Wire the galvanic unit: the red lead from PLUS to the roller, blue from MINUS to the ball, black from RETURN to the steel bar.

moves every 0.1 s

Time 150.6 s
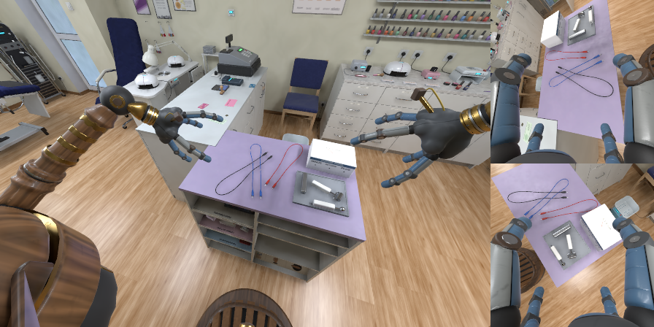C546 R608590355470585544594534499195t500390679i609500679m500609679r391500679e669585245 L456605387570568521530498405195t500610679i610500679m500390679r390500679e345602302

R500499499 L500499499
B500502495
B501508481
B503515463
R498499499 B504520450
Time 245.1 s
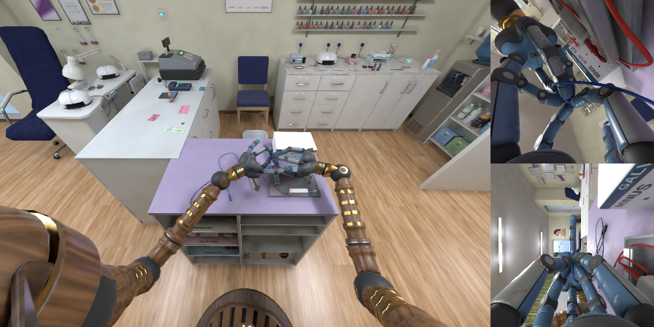C546 R535642401407499537474571435004t500491678i511499680m501515679r486500680e597664273 L531642406582500557500600500003t500511663i616500677m500489663r384500677e411670286

Ri481501489
hold
hold
Lt500493494i502500499m500511491r497500499
Lt500501497i514500493m500503495r486500493
Lt500509500i521500488m500492499r483500491
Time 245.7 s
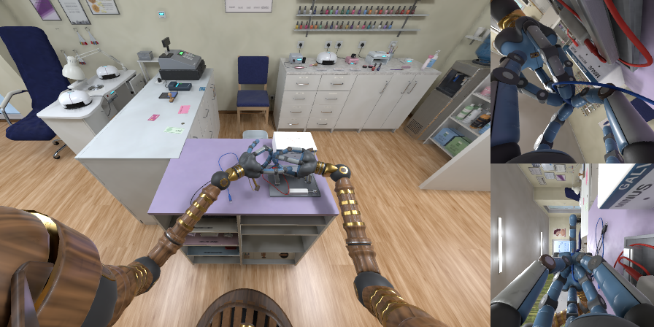C546 R535642401407499537474571435004t500491679i511500681m501515679r486500680e597664273 L531642406582500557500600500003t500511663i617500676m500489663r383500676e411670286

Lt500511501m500489501r479500487
Rt500509495i483500490m499486492r515500492 Lt500511502i516500488m500488502r484500489
Rt500507496i487501492m499488493r513500493 Lt500505501i512500490m500493502r488500490
Lt500501500m500498500r493500494
hold
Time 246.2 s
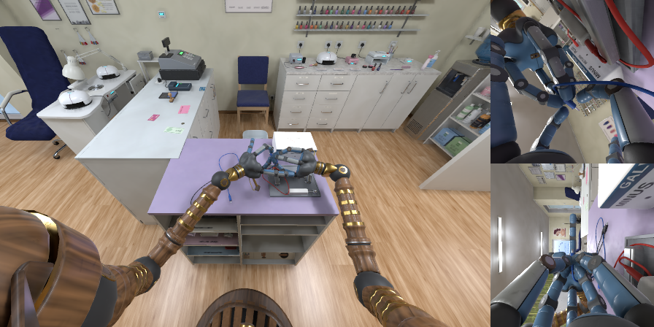C546 R535642401407499537474571435004t500491679i510500680m501515679r486500680e597664273 L531642406582500557500600500027t500523663i645500658m500477663r358500661e411670286

Lr495500496
Lr498500498
hold
Lr498500498
L499499498
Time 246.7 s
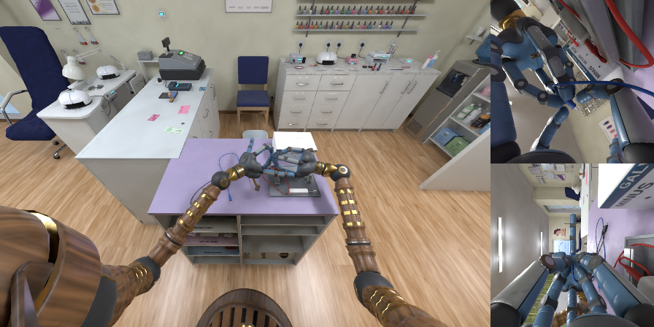C546 R535642401407499537474571435004t500491679i510500680m501515679r486500680e597664273 L531642406582500557500600500026t500523663i646500657m500477663r356500660e411670286

L497499497
L494499495
L490499492
L485498491500502501500
L480496492499505502500e464485511
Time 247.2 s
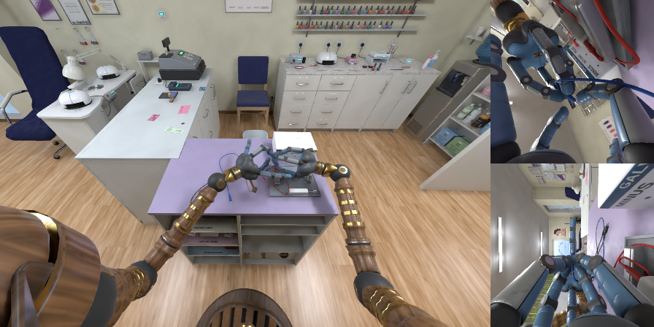C546 R535642401407499537474571435004t500491679i510500680m501515679r486500680e597664273 L527642403582500557500600500026t500523663i646500657m500477663r356500659e407670283

R500500499 L482496498498511504500t500499500r498500498e459476528
R501502498501501499500 L491495506497517506500t500497498i498500502m500504498r500500499e472473544
R503505497502502497500 L500493512496521507500t500498500i500500501m500502500r498500498e482468557
R505507495506504492500 L505493513497524509500t500498499i499500501m500503499r498500498e486459567
R505508493510507486500 L506492514498525510500t500496497i494500505m500506496r499500499e493453570
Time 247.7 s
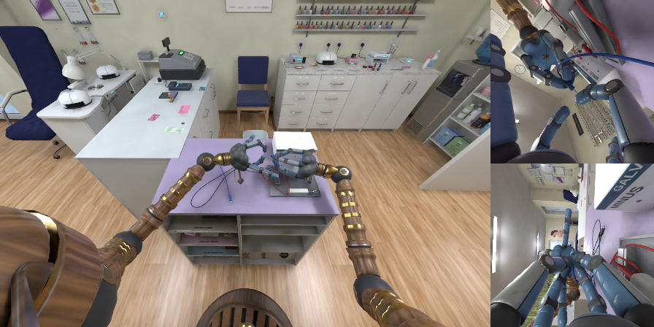C546 R537644400408503540476576439004t500491679i510500680m500515679r486500680e597665270 L523640405595514527486599496022t500520662i646500658m500479662r358500661e393653307

R505508492513510480500 L506491513499523509500t500499500i500500499m500501500r496500496
R504508492514512476500 L506492511499519507500t500497499i502500498m500504498r498500498
R504507493514513474500 L505494508500512505500t500502502i507500493m500497503r494500495
R504508493513513473500 L503496505501506503500r497500497
R504508494511513472500 L501498502t500502502r495500496
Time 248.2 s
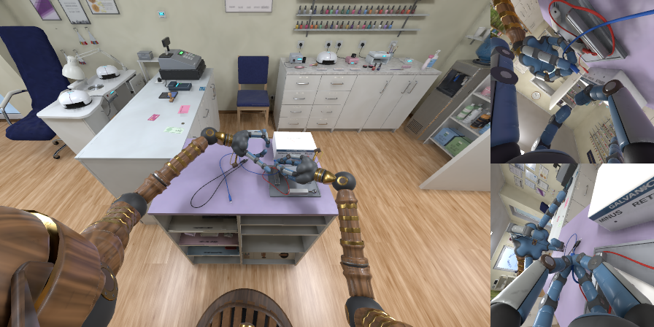C546 R539649398425526561501592462004t500491679i510500680m500515679r486500680e586672257 L526637410597525497475597501017t500519661i640500663m500482661r358500661e395636330

R504509494509513471500t500508496i485500492m500486493r515500492 Lm500499501r495500496
R503509495508513471500t500509495i484500491m500485492r516500491 Lr495500496
R504509496506514471500t500510494i482500490m500483491r518501490
R503510497504514471500i482501489
R503511498503513471500
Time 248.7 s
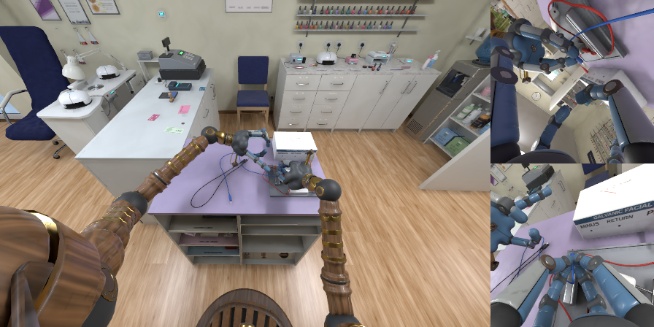C546 R544656396468548582547583470004t500491679i510500680m501515679r486499680e569677249 L526637411597526497474597501020t500520663i640500663m500480663r355500659e396636331

R504513501502513471500i482500489e490501499
R505515505501512473500e501499506 Lr498500498
R506512516501508482500e520495519
R505509526500504492500
R505508524
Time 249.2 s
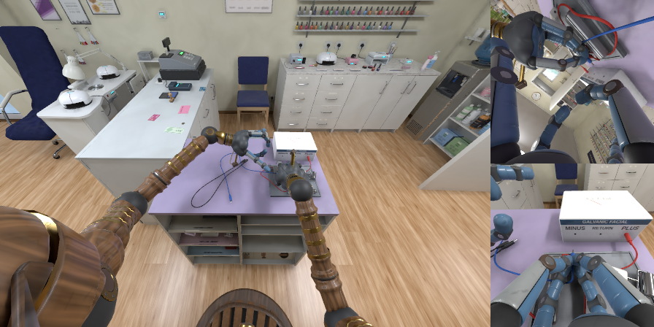C546 R548661403502552586570561462001t500492678i508501679m502513679r489496679e574675256 L526637411597526497474597501020t500520663i640500663m500480663r356500659e396636331

R502506515r514504491
R500505507
hold
Rt500510494
Rm498485491
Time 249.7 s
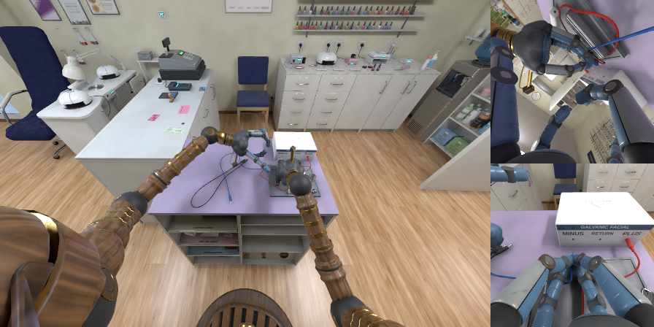C546 R549661407502552585570561461003t500491679i510501680m502513679r488496679e578674260 L526637411597526497474597501020t500520663i640500663m500480663r356500659e396636331

R501500499500500500500
hold
R499501500
hold
hold
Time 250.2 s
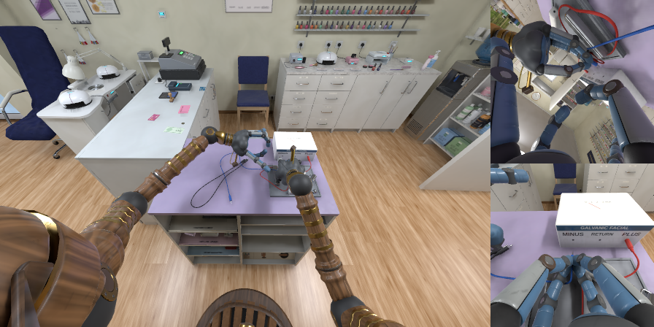C546 R549661407502552585570561461003t500491678i510501680m501513679r487497679e578674260 L526637411597526497474597501020t500520663i640500663m500480663r356500659e396636331

hold
R500500500 L500496499
R500497499 L498492499
R499491499 L495483500
R496486497 L493473500
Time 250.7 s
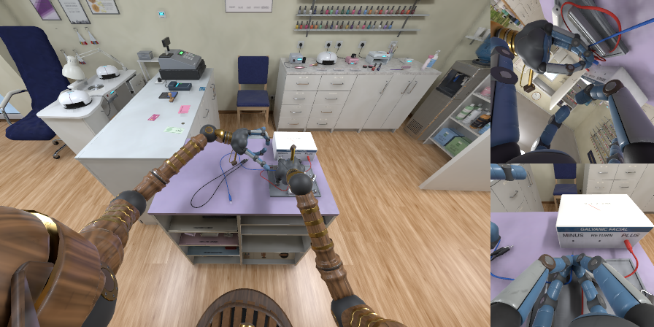C546 R549660407502552585570561461003t500491678i510501680m501513679r487497679e579673261 L525635411597526497474597501020t500520663i640500663m500480663r356500659e394634331

R485483491499498500500r517503490 L489461501
R474483485497495500500e509494515 L487453501
R467488481493490500500e514491519 L485450501
R464494480490485499500e515489523 L487451501
R462498480489483498500e515488526 L490459501
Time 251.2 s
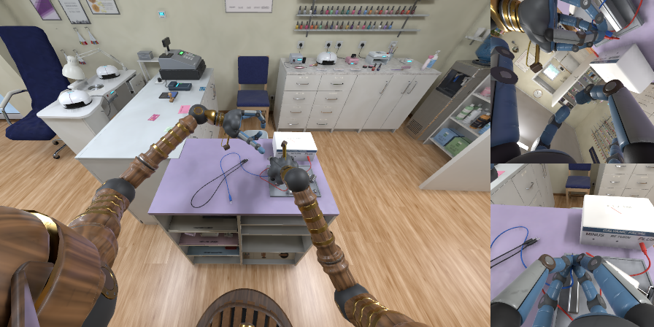C546 R534653399491560580575557466003t500491678i510501680m501513679r487497679e583670269 L518609412596526497474596501020t500520663i640500663m500480663r356500659e388622337

R462500479489483498500e515486528 L492469500
R462502479489483498500e513485529 L495479500
R462504480489483497500e509485528 L498488499
R464508481491486497500e502488523 L500495499
R469512483493490498500e498494514
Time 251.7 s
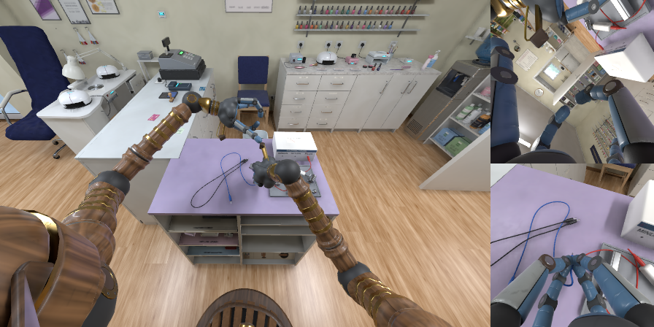C546 R512655387474574562586547481003t500491678i510501680m501513679r487497679e588663281 L515599413596526497474597501020t500520663i640500663m500480663r356500659e385616339

R479515487496494499500
R488516492
R495514496
R500510498
R501505499
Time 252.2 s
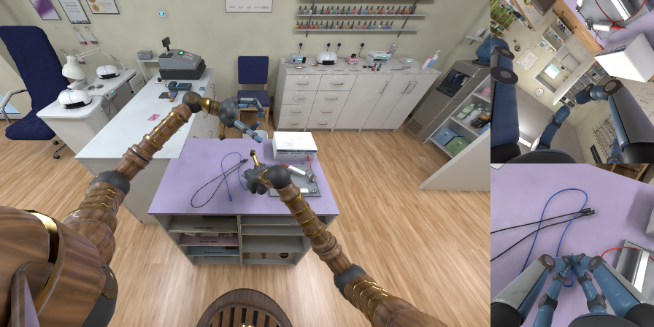C546 R505663384471577558588545483003t500491678i510501680m501513679r487497679e584666279 L515599413597526497474597501020t500520663i640500663m500480663r356500659e386616339

R501502499i483499489m499485491r516503490
Rt500501497i493499493m499494494r507503494
R501500498t500484501i514499498m499511498r489503498
Rt500475501i525499500m499523500r477503500
Ri526499501m499525502r476503501
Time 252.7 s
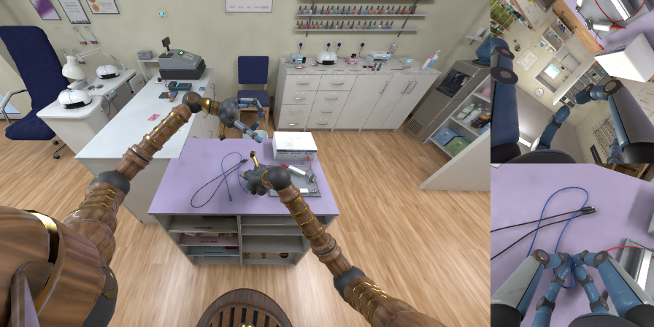C546 R505664384471577558588545483025t500478679i520500677m500522677r479499677e584666278 L515599413597526497474597501020t500520663i640500663m500480663r356500659e386617339

Rt500485500m500517502
Rt500493500m500507501r493500501
Rt500496500i503500500
hold
hold
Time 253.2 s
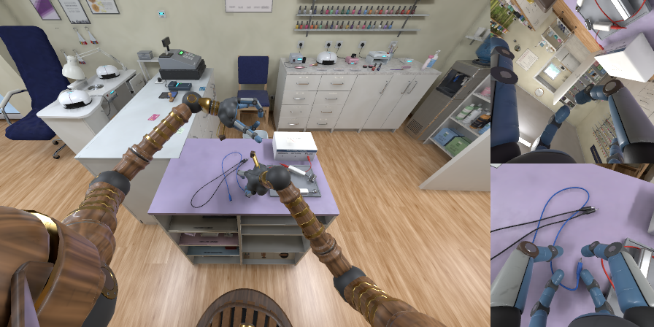C546 R505664384471577558588545483056t500462679i538500679m500538679r462500679e584666278 L515599413597526497474597501020t500520663i640500663m500480663r356500659e386617339

hold
hold
R502499499 L502499498
hold
L502499498
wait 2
R501497498 L498500497
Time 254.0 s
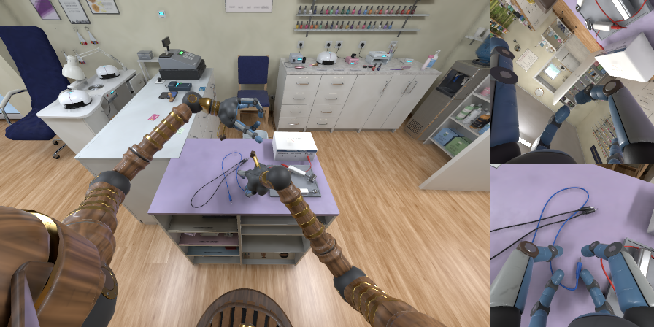C546 R505664384471577558588545483056t500462679i538500679m500538679r462500679e584666278 L515599413597526497474597501020t500520663i640500663m500480663r356500659e386617339

R501494498 L495501496501500500500
R501489499 L488504493503501501500
R502482500e508490516 L482507491507503503500
R510473502499499500500e514485523 L477508489514506506500
R521468505498498499500e518480527 L475509487521509509500
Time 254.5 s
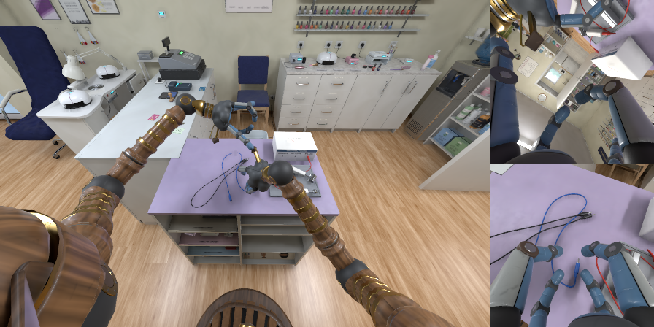C546 R507656384471577557588545484057t500462679i538500679m500538679r462500679e588662284 L507602409595530496470594514020t500520663i640500663m500480663r356500659e381618334

R533472510493495497500e525472533 L476508488525512511500
R541479513488491494500e529464538 L478507489527514512500
R545486515486488491500e529460539 L480507490527515512500
R545490515485487490500e526458537 L480507490526516512500
R544492514485488489500e522457534 L479506489525517513500
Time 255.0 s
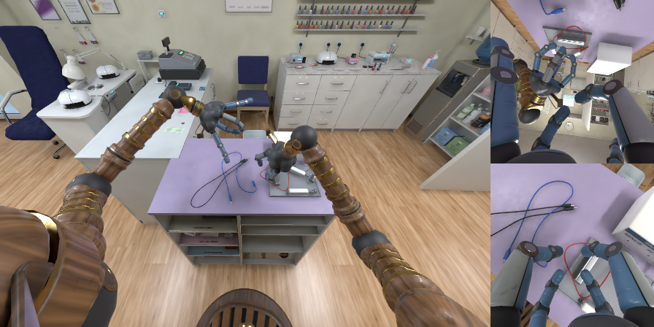C546 R528646391474590535595530492057t500462679i538500679m500538679r462500679e602644302 L493608404585552494464566566020t500520663i640500663m500480663r356500659e374612332

R543494514485488488500 L480506489525518513500
R543496514486488488500 L480507489524520513500
R543498513487488488500e513459525 L480507489523521513500
R544500514488488487500e522449523 L481507489522521512500
R544502514490490487500e527443519 L481508489520522513500
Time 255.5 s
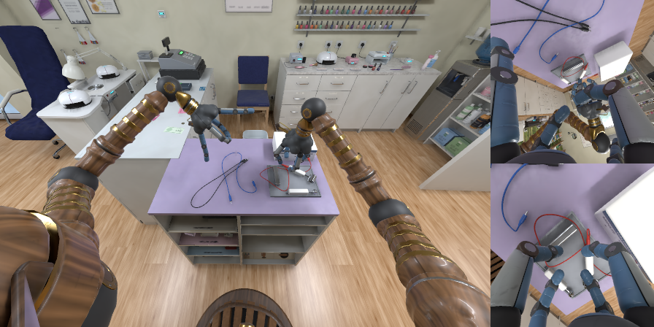C546 R553646398492600506599507510057t500462679i538500679m500538679r462500679e612620316 L481614398568573494486520597020t500520663i640500663m500480663r356500659e368603332

R539507511494494492500e526454509 L481509489519523513500
R531512508498497497500e522469501 L481509488519524513500
R517512503500499499500e514483499 L481510488517524514500
R506508500e506492500 L482510488516525514500
Re501497501 L482512488514526514500
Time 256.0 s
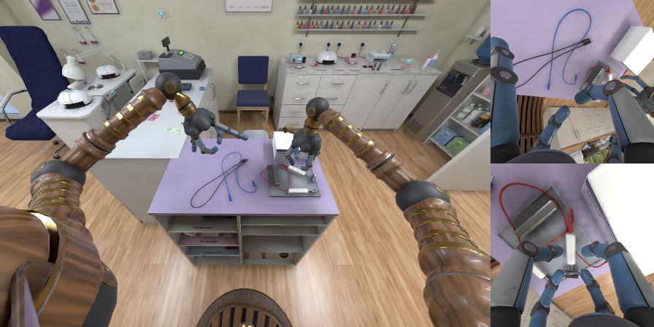C546 R566651402500600499599500516057t500462679i538500679m500538679r462500679e622604318 L469620393545589497532487594020t500520663i640500663m500480663r356500659e364595331

R500500499 L482513488513526514500
L482513488511527514500
R500500498 L483514488510527515500
L485516488508527515500
L485518488507527515500
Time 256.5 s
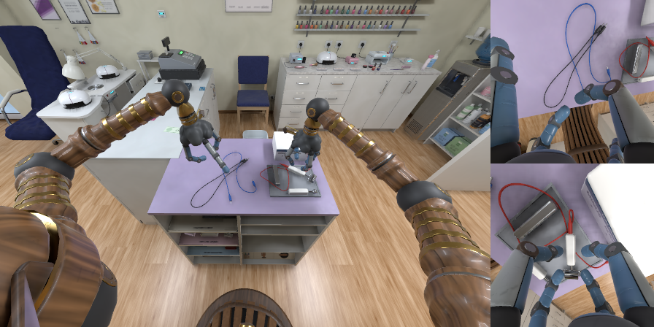C546 R566651402500600500599500516057t500462679i538500679m500538679r462500679e623604317 L458629387518598500578485560020t500520663i640500663m500480663r356500659e361588331

L485521487505526514500e498477503
L485523485503523512500e495476500
L487522486502515509500
L490520489501508505500
L493513493500504502500
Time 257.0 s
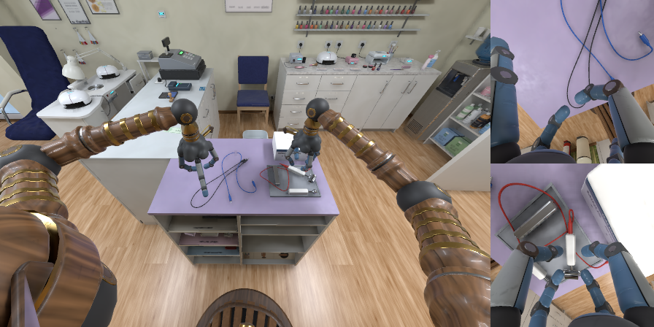C546 R566652402500600500599500516057t500462679i538500679m500538679r462500679e623605317 L449642380499600504596500528020t500520663i640500663m500480663r356500659e358581329

L497507495
L499502497
hold
hold
hold
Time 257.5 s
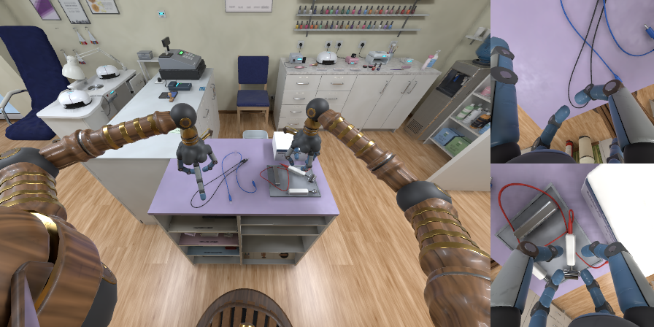C546 R566652402500600500599500516057t500462679i538500679m500538679r462500679e623605317 L448644379499600503596500527020t500520663i640500663m500480663r356500659e357582328

R497499498e499495503
R493499497500498500500e499492504
R486500495500493500500e499487506
R479500493500488500500e499482508
R475500492500482500500e497482509
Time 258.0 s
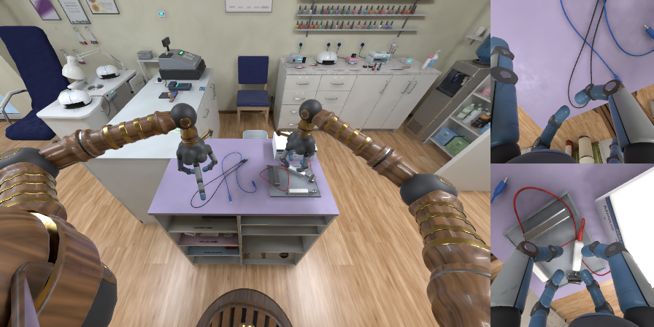C546 R558652400501600500595499530057t500462679i538500679m500538679r462500679e623599319 L448644379499600503596500527020t500520663i640500663m500480663r356500659e357582328

R471500491500477501500e493487510
R470500490500475501500e489494510
R470501490500476501500e486498510
R473501492500480501500
R477500493500485500500
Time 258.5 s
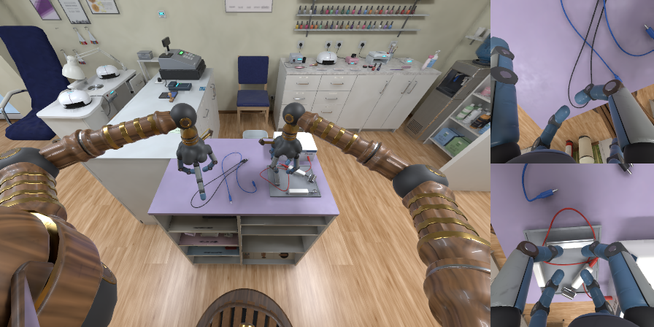C546 R542653396500600500574500567057t500462679i538500679m500538679r462500679e618595324 L448644379499600503596500527020t500520663i640500663m500480663r356500659e357582328

R485500494500492500500
R491500496500497501500
hold
hold
hold
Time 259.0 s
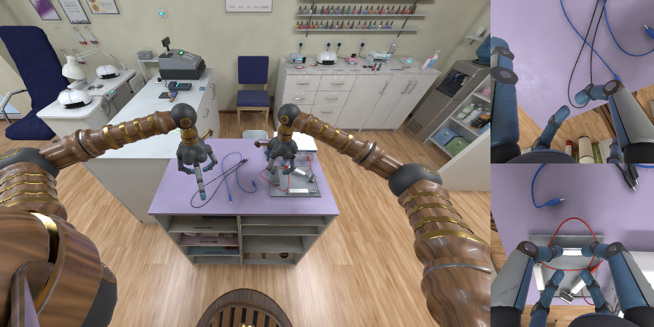C546 R538653395500600500571500571057t500462679i538500679m500538679r462500679e616595326 L448644379499600503596500527020t500520663i640500663m500480663r356500659e357582328

hold
R500505498
R500513498
R500520498
R500524499e497510498
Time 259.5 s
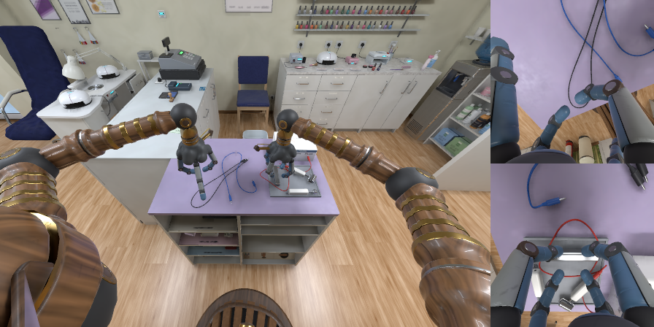C546 R538660394500600499571501571057t500462679i538500679m500538679r462500679e615599325 L448644379499600503596500527020t500520663i640500663m500480663r356500659e357582328

R501521499e498507499
R501516498
R501509498
R501504499
R501501499
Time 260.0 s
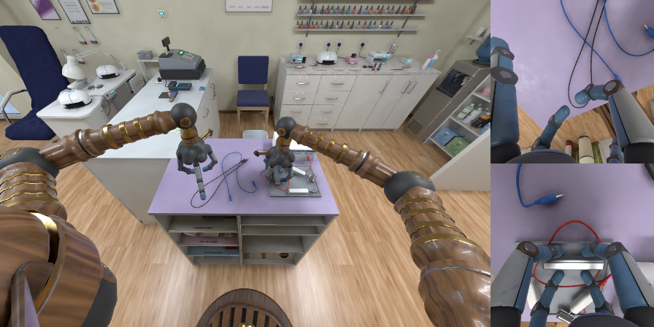C546 R538666394500600500571500571057t500462679i538500679m500538679r462500679e615601324 L448644379499600503596500527020t500520663i640500663m500480663r356500659e357582328

hold
Rt500503500i497500500m500497500r504500500
Rt500505500i495500500m500495500r506500500
Rt500505500i495500500m500495500r506500500
Rt500505500i495500500m500495500r506500500
Rt500505500i495500500m500495500r506500500
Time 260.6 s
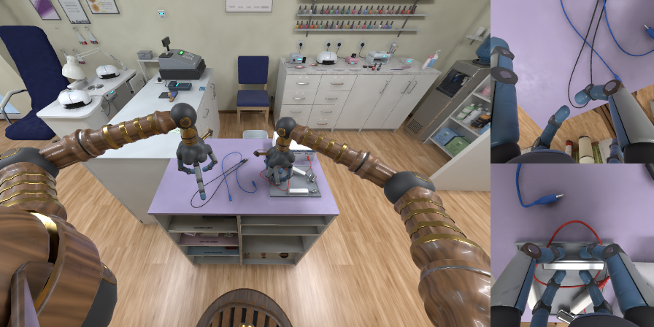C546 R538667394500600500571500571046t500468679i533500679m500533679r468500679e615602324 L448644379499600503596500527020t500520663i640500663m500480663r356500659e357582328

Rt500505500i495500500m500494500r506500500
Rt500505500i495500500m500494500r506500500
Rt500500499i494500500m500494500r501500499
Rt500505497i493500496m500493496r509499495
Rt500514493i482501490m501482490r521499489
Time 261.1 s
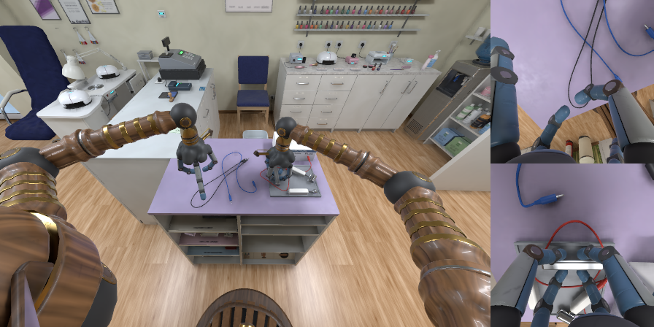C546 R538667394500600500571500571035t500472678i527498679m499527679r473501679e615601324 L448644379499600503596500527020t500520663i640500663m500480663r356500659e357582328

Rt500521489i472502483m501472483r530499483
Rt500521488i472503483m503472483r531497481
Ri475506485m505475485r529492482
Rt500518490i478510487m509479487r523486486
Ri479513487m509480488r521483487
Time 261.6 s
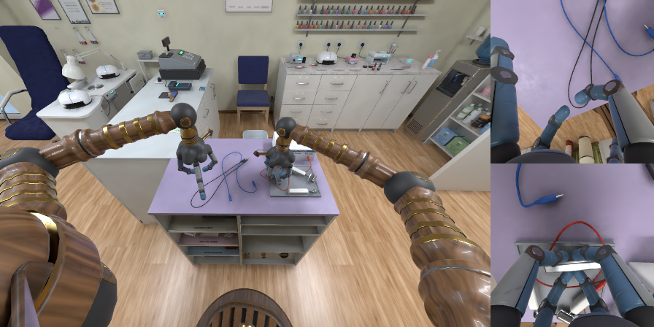C546 R538667394500600500571500571024t500476677i521493675m495520675r481509675e615602324 L448644379499600503596500527020t500520663i640500663m500480663r356500659e357582328

Ri479514487m510480488r521482487
Ri479515487r521480487
Ri478516487m511480488r521479487
Ri478517486r521478486
Rt499519489i478518486m512480488r521477486
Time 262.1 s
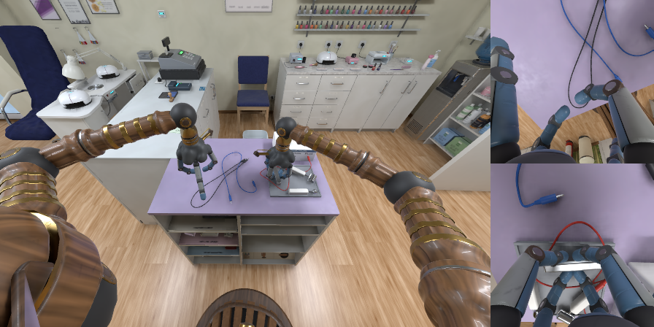C546 R538667394500600500571500571024t500476677i521493675m495520675r481508675e615602324 L448644379499600503596500527020t500520663i640500663m500480663r356500659e357582328

hold
Rt499519489i478520486m514480488r521476486
R500498499
R500496500501500500500t499518489i478521485m515480488
R501492500
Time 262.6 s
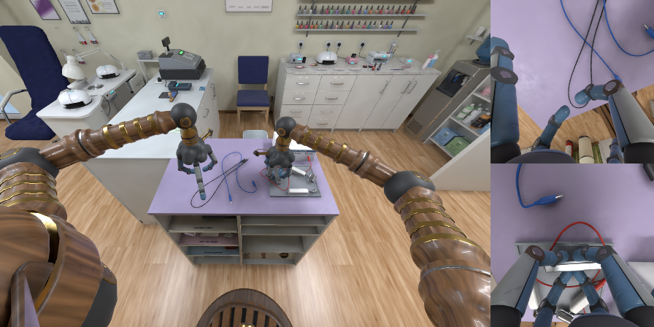C546 R538666395500600500571500571024t500476677i521494675m495520675r481508675e615601324 L448644379499600503596500527020t500520663i640500663m500480663r356500659e357582328

R501488498
R498481495t499518489i478522485m517480487
R494475491500498500500
R488476484500489500500e499487505
R483483478500479500500t499518489m518479487e498488505
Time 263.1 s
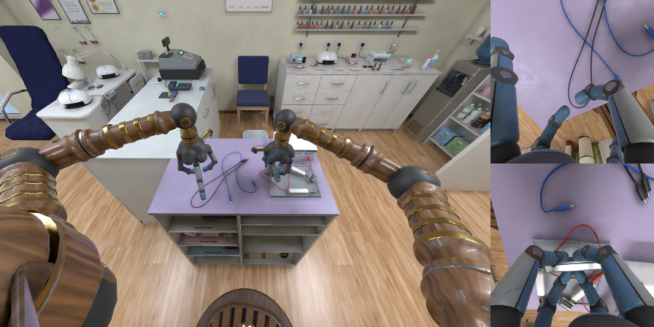C546 R534655390500600501562499579024t500476676i521494675m495520675r481508675e616597325 L448644379499600503596500527020t500520663i640500663m500480663r356500659e357582328

R484489478500472500500t499518489m519479487e497493504
R486494481499468500500t499519489e496495504
R487497483499468500500t499519489m520479486e496495504
R487497482500468500500t499519489r520476487e496494504
R486498482500467500500t499519489e498494503
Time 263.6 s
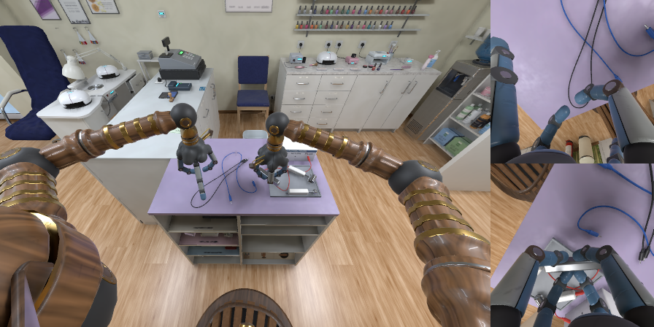C546 R525653380500600501505499600024t500477676i521494675m496520675r481508675e615593327 L448644379499600503596500527020t500520663i640500663m500480663r356500659e357582328

R486499482499467500500t499519489e496495504 L501499498
R487500482499468500500t498519489e495496504
R487500482500468500500t498519489e495496504
R487501482500468501500t498519489e494497504
R486503482499468501500t498519489e493499504
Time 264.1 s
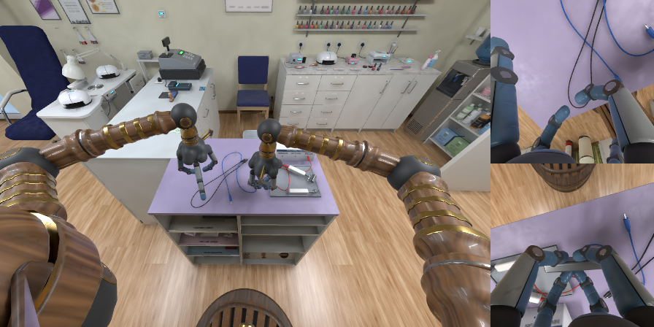C546 R517654370500600501444499583024t500477676i521494675m496520675r481508675e613590329 L448644379499600503596500527020t500520663i640500663m500480663r356500659e357582328

R486505481499468500500t498519489e493500504
R487509481500471500500t498519488e492501504
R487517483500480500500t498519488
R489524485500489501500t498519488
R494523490500495501500t498519488
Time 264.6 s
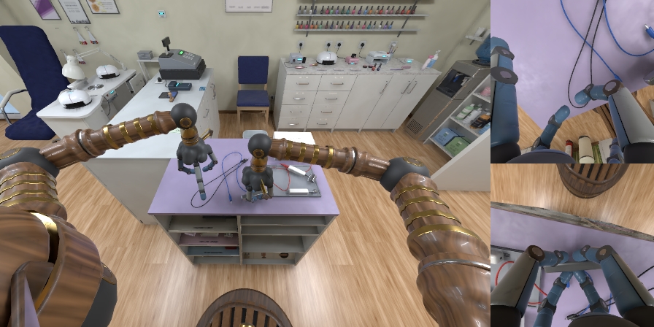C546 R510662362500600500417500555024t500477676i521494675m496520675r481508675e610593330 L449644379499600503596500527020t500520663i640500663m500480663r356500659e358582328

R499518496t498519488r521476486
R500512498t498519488
R501507499t498519488
R501503499t498519488
R501501499t499515492i481514489m512482490r517484490
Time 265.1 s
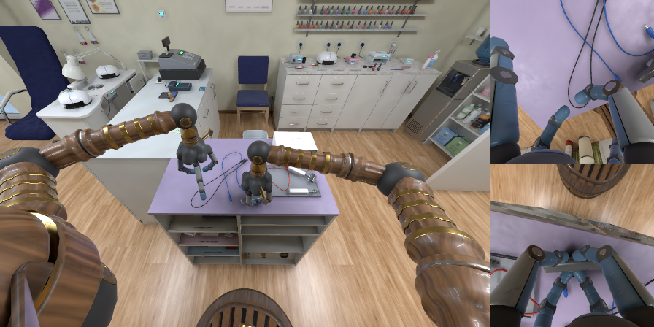C546 R510669361499600500416500554024t500477676i521494675m496520675r481509675e609597329 L448644379499600503596500527020t500520663i640500663m500480663r356500659e357582328

R501500499t500505497i494504497m504494497r506496497
Rt500499500i501500500m500501500r499500500
Rt500499500i501501500
Rt500498500i502501500m501502500r498498500
Rt500498500i502502500m501502500r498498500
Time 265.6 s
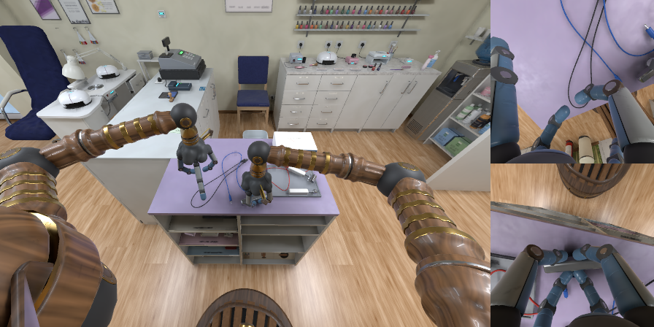C546 R510669361499600500416499555030t500474677i523492676m495523676r479510676e609597329 L448644379499600503596500527020t500520663i640500663m500480663r356500659e357582328

Rt500497500i504502500m501503500r497498500
Rt500497500m501503500r497498500
Rt500499500
Rt500501500m500501500r498499500
Rt500499500i503501500m501504500r495498500
R501498499t500493501i508503502m502509502r490496502
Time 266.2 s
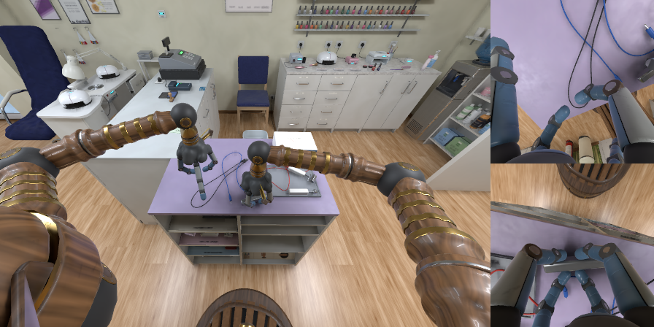C546 R510669361499600500416499555035t500472677i527494676m496527676r474508676e609597329 L448644379499600503596500527020t500520663i640500663m500480663r356500659e357582328

R501495499t500492502i509504503m503510503r489494503
R501491499t500493501i508504502m503508502e498493503
R501486499t500496501i505503501r495496501e500490503
R504475500i503502501e501487503
R508467503500503500500e504484502
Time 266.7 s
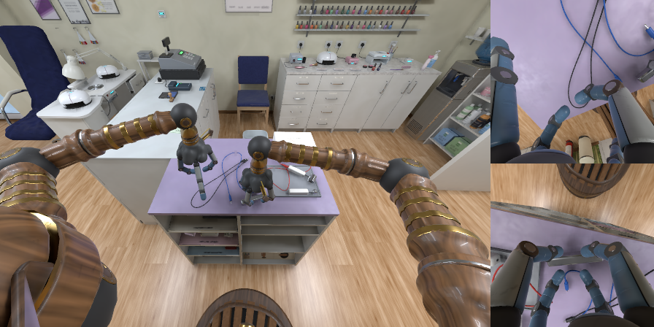C546 R510664362499600500416499555055t500463678i537499678m499537678r463501678e610593330 L448644379499600503596500527020t500520663i640500663m500480663r356500659e357582328

R516468509500512500500e509485499
R524474514500521500500
R525482515499526500500r500500501
R524489514499530500500
R522493513500531500500e510500494
